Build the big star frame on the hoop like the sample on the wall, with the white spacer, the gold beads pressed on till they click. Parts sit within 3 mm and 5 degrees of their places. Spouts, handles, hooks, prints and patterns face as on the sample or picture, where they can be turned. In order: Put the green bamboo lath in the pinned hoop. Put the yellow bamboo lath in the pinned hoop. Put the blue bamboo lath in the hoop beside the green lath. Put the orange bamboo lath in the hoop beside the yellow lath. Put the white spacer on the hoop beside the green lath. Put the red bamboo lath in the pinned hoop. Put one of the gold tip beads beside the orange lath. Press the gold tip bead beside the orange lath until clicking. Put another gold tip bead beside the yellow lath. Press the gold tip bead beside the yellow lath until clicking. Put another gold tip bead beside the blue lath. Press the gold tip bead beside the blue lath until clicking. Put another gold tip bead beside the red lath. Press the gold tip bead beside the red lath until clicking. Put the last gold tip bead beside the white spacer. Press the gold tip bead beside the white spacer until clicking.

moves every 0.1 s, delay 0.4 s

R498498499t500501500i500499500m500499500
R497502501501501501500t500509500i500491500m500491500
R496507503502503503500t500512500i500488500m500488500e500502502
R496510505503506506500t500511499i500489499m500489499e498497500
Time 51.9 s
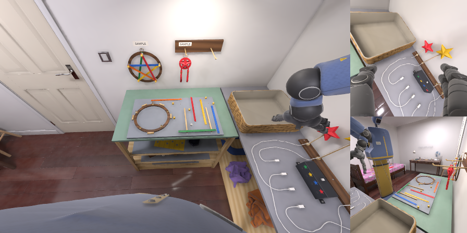C551 R644630342561573531574462444152t500408677i515590678m485590678e659488288

R496510506505510509500t500508499i500490499m500490499e504500493
R496510505506513511500t500507500i500489500m500489500
R496510504506513511500t500506500i500488500m500488500
R496510504506513511500t500506500i500488500m500488500
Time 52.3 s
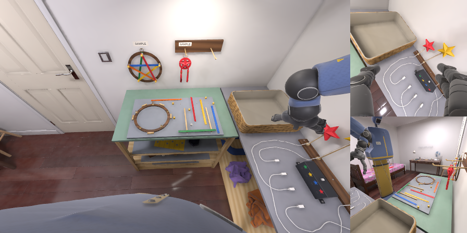C551 R643632343559575530573465441139t500418677i515580679m485580679e658489289

R496510505506514511500t500507500i500488500m500488500
R496510505505514511500t500508500i500488500m500488500
R496510505505514511500t500508500i500488500m500488500
R496510506505514511500t500509500i500488500m500488500
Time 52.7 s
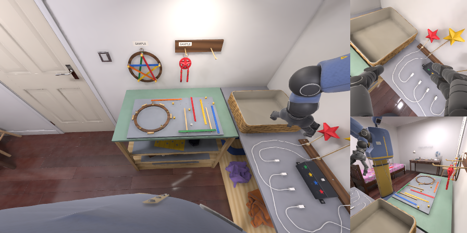C551 R642637346553581526565482426117t500427677i515566678m485566678e661489287

R496510505504515511500t500509500i500488500m500488500
R496510505503515510500t500510500i500488500m500488500
R496510505503515510500t500510500i500488500m500488500e513518491
R496511505503512508500t500510500i500488500m500488500
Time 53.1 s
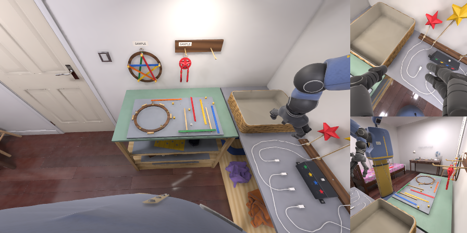C551 R640643348544587522549497413093t500436677i515552678m485552678e665494283

R496511505502508505500t500511500i500488500m500488500
R496508503501505503500t500512500i500488500m500488500
Rt500512500i500488500m500488500
Rt500512500i500488500m500488500
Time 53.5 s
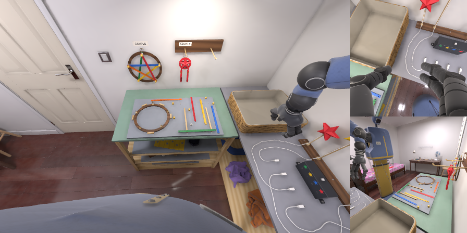C551 R639648351535592517527507404068t500448677i515538678m485538678e670499280

Rt500512500i500495500m500495500
Rt500513500i500495500m500495500
Rt500513500i500496500m500496500
Rt500502500i500498500m500498500
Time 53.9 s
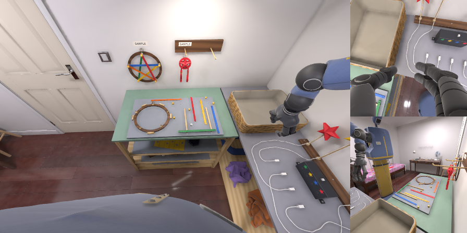C551 R638651352533593516521509403039t500462677i515524678m485524678e670502281

R497497500t500510496i500490497m500490497
Rt500503499i500499499m500499499
Rt500515495i500490496m500490496
Rt500499502i500503502m500503502
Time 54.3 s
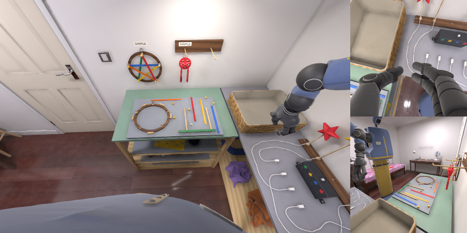C551 R638651352533593516521509403018t500477677i515517678m485517678e671502281

Rt500502500i500498500m500498500
Rt500496503i500506502m500506502
R500499497 B500501501
R503498494 B501501503
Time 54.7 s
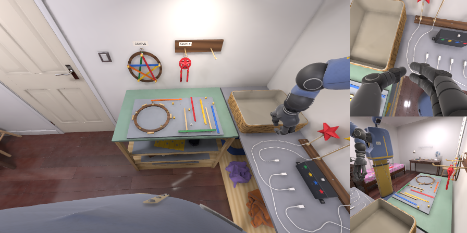C551 R638651352533593516521509403002t500486674i515511676m485511676e670502281

R505498491500501500500 B502502505
R508499488500502500500 B503503507
R511499485500502500500 B503505509
R513499482500502500500 B504506511
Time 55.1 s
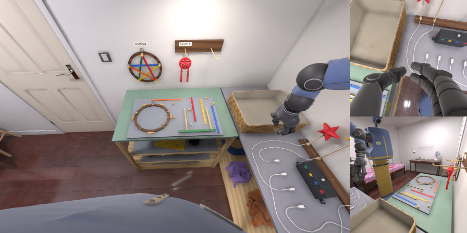C551 R638651352533593516521509403010t500483676i515515678m485515678e671502280

R514498479500503499500e515509474 B504506513
R516498477500503499500 B505506515
R517499475500503500500 B505507516
R518499473500504500500 B506508516
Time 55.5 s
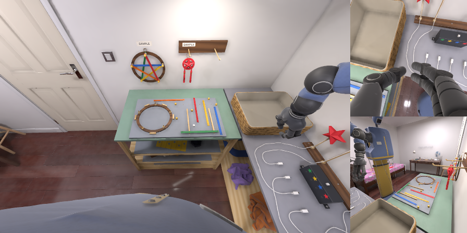C551 R643651346533593516519510402011t500483677i515516678m485516678e674503274

R519498472500504499500 B506509517
R518498471499504499500 B506509518
R518498471499504500500 B506509518
R518499470500504500500e515519455 B506508518
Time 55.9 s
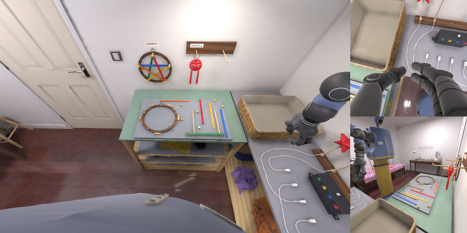C551 R650651337533593514515510402011t500483677i515516678m485516678e680506261

R518500469500503500500e514522453 B506508518
R517499471500503499500e511521458 B506508518
R515498473500504499500 B506508517
R513498475499504499500 B505507515
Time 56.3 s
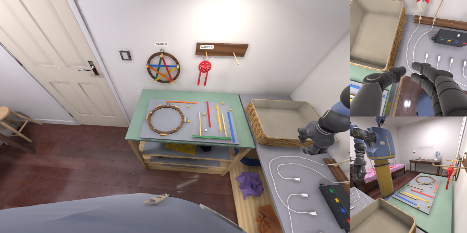C551 R659651324534593512509510401011t500483677i515516678m485516678e686509245

R512499476499503500500 B505507513
R510499478500502500500 B504506512
R508499481500502499500 B503505511
R507498485499502499500 B503504509
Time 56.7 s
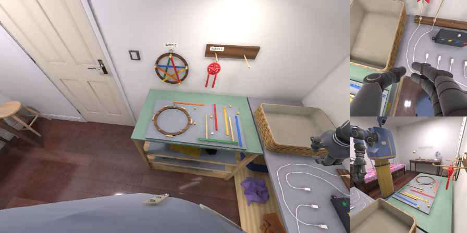C551 R667651313535593511504510401011t500483677i515516678m485516678e690517227

R505498489 B503503507
R502499492500501500500 B502502505
R500499495
hold
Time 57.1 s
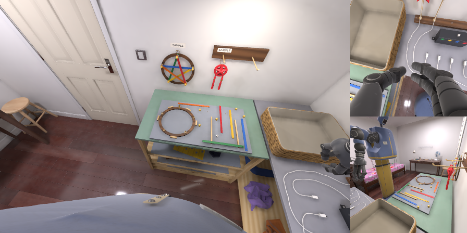C551 R672651304535593510501510401011t500483677i515516678m485516678e692527212

hold
hold
hold
hold
